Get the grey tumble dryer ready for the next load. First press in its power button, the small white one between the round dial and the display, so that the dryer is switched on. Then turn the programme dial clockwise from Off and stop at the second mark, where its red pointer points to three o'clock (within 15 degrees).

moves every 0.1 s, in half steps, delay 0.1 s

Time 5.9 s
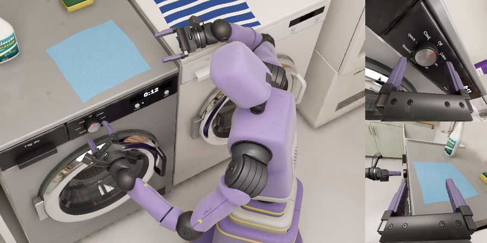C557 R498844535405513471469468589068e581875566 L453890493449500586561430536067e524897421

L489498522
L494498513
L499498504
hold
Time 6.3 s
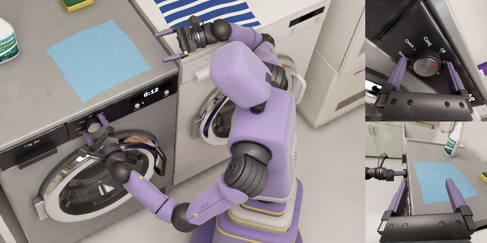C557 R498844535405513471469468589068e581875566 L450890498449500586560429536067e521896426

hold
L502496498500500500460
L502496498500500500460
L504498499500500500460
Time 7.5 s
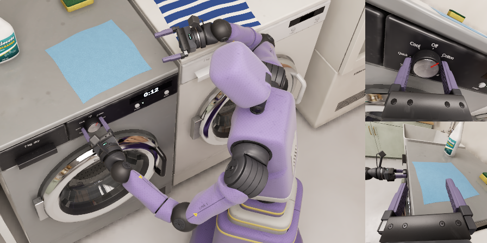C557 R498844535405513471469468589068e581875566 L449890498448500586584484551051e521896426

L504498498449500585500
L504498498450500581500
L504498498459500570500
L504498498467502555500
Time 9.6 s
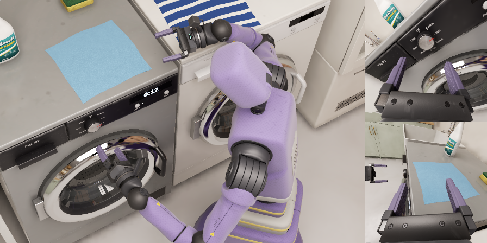C557 R498844535405513471468468589068e581875566 L462890477448500586561571537068e534897406

hold
L502498498
hold
hold
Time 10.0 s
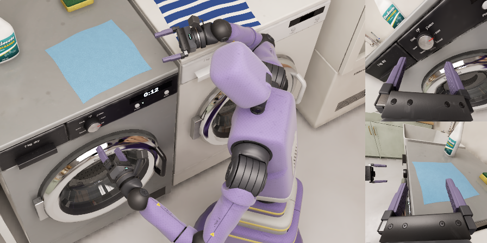C557 R498844535405513471469468589068e581875566 L462890477448500586561571537068e534897406

hold
hold
hold
hold
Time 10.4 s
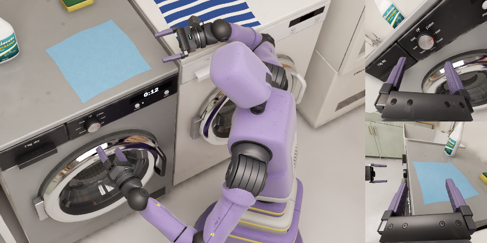C557 R498844535405513471468468589068e581875566 L462890477448500586561571537068e534897406

hold
hold
hold
hold
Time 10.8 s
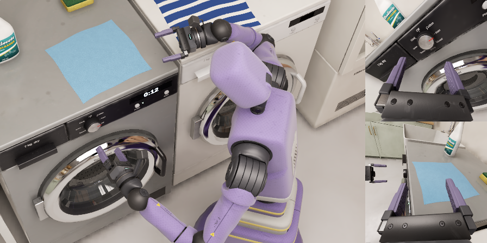C557 R498844535405513471468468589068e581875566 L462890477448500586561571537068e534897406

done
